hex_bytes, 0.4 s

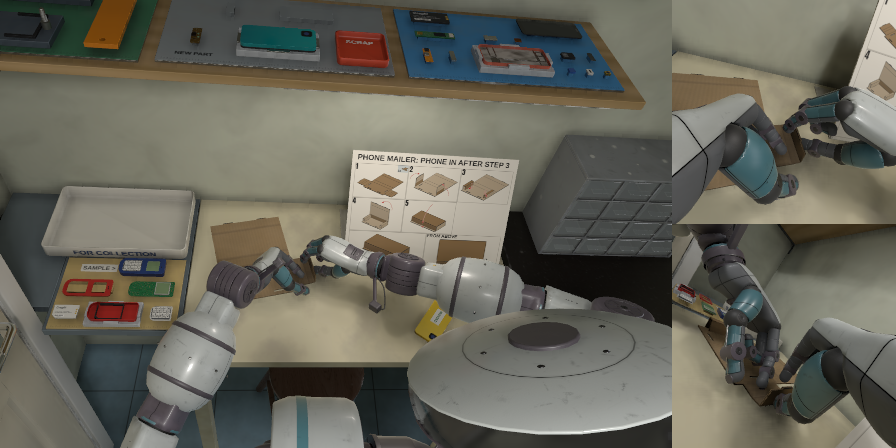R 61 1089 802, -53 80 29, -70 -60 38, 8, tips 18 38 153, 23 78 155, 9 54 93. L 34 1097 754, 71 70 6, 25 -17 -95, 20, tips 21 -30 153, 22 -85 155, 9 -54 93. Base. Camera 1122, 8 75 65, 99 -11 0

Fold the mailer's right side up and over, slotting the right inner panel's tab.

81680B8227F1801801F44823808802800800800800800800800800800800800800D0C8008008007FD7EB7FA800800800800800800
